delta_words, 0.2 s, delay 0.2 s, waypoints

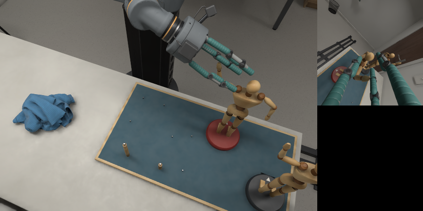R 217 506 374, 84 42 -34, 39 -91 -16, 54. Base. Camera 891, 1 87 49, 100 -1 0

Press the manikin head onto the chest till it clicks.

R left 62 up 64 away 24 tipleft 1 open 26 B500501500
